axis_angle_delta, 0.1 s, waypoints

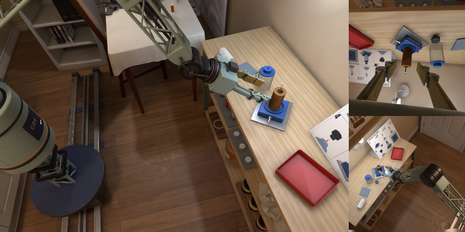R 1131 -168 171, 82 -12 -56, 15 99 1, 76. Camera 728 -718 887, 4 59 -81, 97 -21 -11

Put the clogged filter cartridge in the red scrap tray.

position: 1.0 -0.2 -0.8; rotation: 0.15 0.04 0.99 0.4
